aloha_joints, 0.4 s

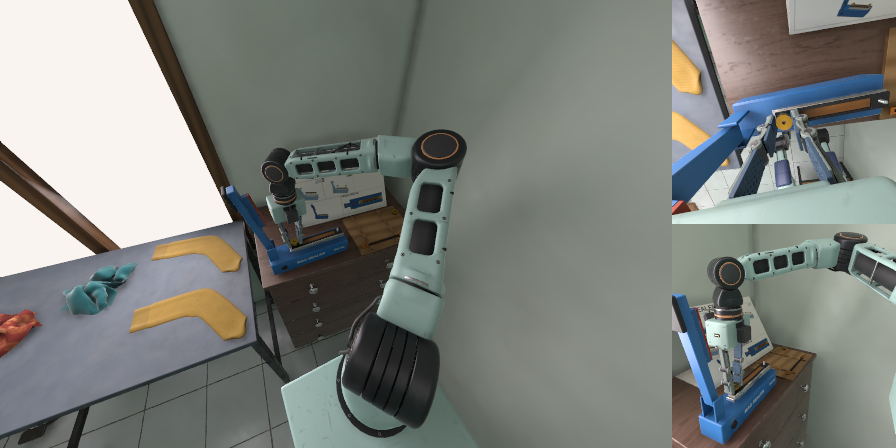R joints -128 -68 -95 111 -72 77 -126, 487 23 113, 1 0 -100, 4 -100 0, 26. Torso joints 370. Base. Camera -7 101 688, 63 -30 -72, -43 -90 0
[-2.233, -1.192, -1.662, 1.932, -1.249, 1.352, -2.208, 0.19, 0.370, 0.000, 0.000, 0.000]

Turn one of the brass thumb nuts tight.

[-2.234, -1.185, -1.667, 1.932, -1.244, 1.346, -2.155, 0.13, 0.370, 0.000, 0.000, 0.000]
